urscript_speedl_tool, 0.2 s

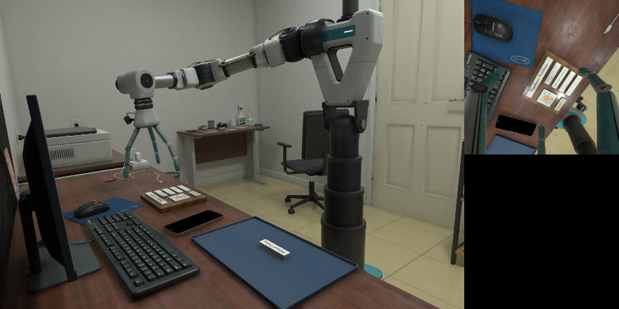R -279 222 1001, 6 100 4, 81 -7 58, 175, tips 0 -97 200, 83 48 200, -83 48 200. Base. Camera 355, -1 18 98, 100 5 0

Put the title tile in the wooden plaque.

halt
